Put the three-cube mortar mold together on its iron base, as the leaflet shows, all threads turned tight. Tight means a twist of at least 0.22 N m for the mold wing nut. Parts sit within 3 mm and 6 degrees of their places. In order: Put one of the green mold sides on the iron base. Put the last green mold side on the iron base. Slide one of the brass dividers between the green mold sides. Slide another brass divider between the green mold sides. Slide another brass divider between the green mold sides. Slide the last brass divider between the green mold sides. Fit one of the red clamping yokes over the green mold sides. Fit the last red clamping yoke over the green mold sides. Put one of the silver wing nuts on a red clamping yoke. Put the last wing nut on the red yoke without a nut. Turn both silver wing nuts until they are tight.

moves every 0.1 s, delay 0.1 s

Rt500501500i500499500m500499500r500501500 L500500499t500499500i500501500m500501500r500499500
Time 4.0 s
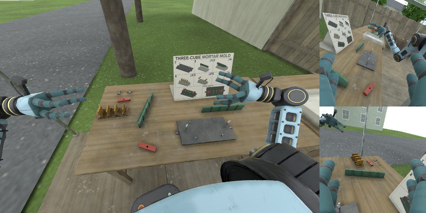C549 R564568337406507535533481593112t519434631i519566631m481566631r481434631e595608258 L428564313598507521522463410112t519566631i519434631m481434631r481566631e392590234

R499504505499500498500t500512500i500488500m500488500r500512500 Lt500488500i500512500m500512500r500488500
R497509513497500495500 Lt500488500i500512500m500512500r500488500
R494517525494499490500t500511499i500489499m500489499r500511499 Lt500489500i500511500m500511500r500489500
R491525537491499485500t500511499i500490499m500490499r500510499 Lt500489500i500511500m500511500r500489500
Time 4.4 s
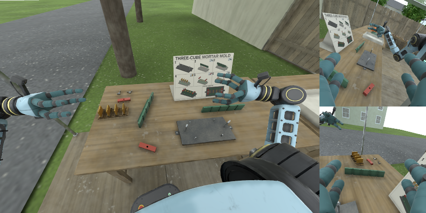C549 R563571340407512534532482593092t519446631i519554631m481554631r481446631e597606260 L428564313598507521522463410092t519554631i519445631m481445631r481555631e392590234

R489531546488499481500t500512500i500489500m500489500r500511500 Lt500489500i500511500m500511500r500489500
R488534552487499479500t500513500i500488500m500488500r500512500 Lt500489500i500511500m500511500r500489500
R487536554487499478500t500513500i500488500m500488500r500512500 Lt500489500i500511500m500511500r500489500
R487536555488498477500t500505500i500488500m500488500r500512500 Lt500489500i500511500m500511500r500489500
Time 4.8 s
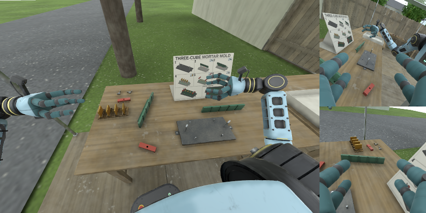C549 R559581355410534529526489596063t519462631i519541631m481541631r481459631e604597272 L428564313598507521522463410066t519540631i519458631m481458631r481542631e392590233

R487537555488498476500t500505500i500495500m500495500r500505500 Lt500490500i500511500m500511500r500489500
R488537555489498476500i500495500m500495500r500505500 Lt500495500i500505500m500505500r500495500
R490536554489498476500t500506499i500493499m500493499r500507499 Lt500497500i500505500m500505500r500495500
R491535551490498477500t500501500i500498500m500498500r500502500 Lt500496499i500505499m500505499r500495499
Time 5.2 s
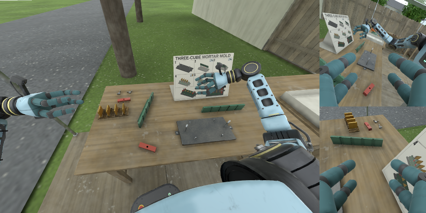C549 R555593372420557519520496598050t519468631i519533631m481533631r481467631e606584289 L428564313598507521522463410048t519531632i519467632m481467632r481533632e392590233

R493529545492498480500 Lt500492498i500511498m500511498r500489498
R494523536494498484500 Lt500500499i500502500m500502500r500498500
R495514524496499488500 Lt500503500
Lt500504501
